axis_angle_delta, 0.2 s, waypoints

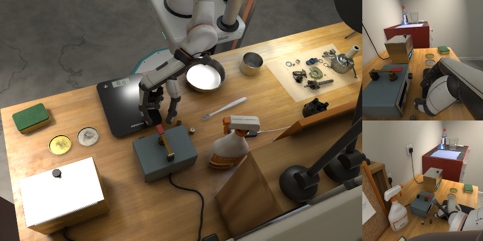R 343 468 50, 17 60 -78, 97 -25 3, 22, tips 21 36 177, 22 97 178, 9 61 105, -14 57 93, -31 55 85. Camera 525 877 854, -27 -41 -87, -92 38 10

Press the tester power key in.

position: 0.0 0.0 0.0; rotation: -0.48 0.14 0.87 0.3; gripper: 2.2; thumb: 0.1 0.0 0.0; index: 0.0 0.0 0.0; middle: 0.0 0.0 0.0; ring: 0.0 0.0 0.0; little: 0.0 0.0 0.0
